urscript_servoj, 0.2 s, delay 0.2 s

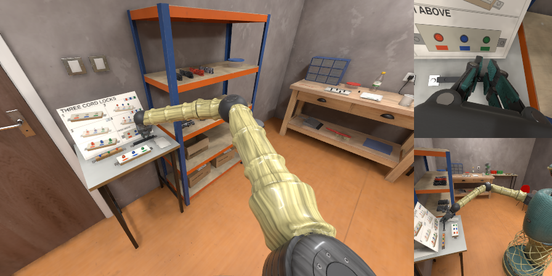R joints 99 35 66 76 -115 -52 66, 1048 -257 49, 64 -11 -76, -17 -99 0, 14. Torso joints 541. Camera 120 -55 607, 65 -50 -57, -61 -79 0
servoj([1.7342, 0.6032, 1.1603, 1.3251, -2.0146, -0.9023, 1.1506])
rq_move(223)
set_torso([0.541])

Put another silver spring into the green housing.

servoj([1.7336, 0.6040, 1.1591, 1.3276, -2.0164, -0.9014, 1.1537])
rq_move(255)
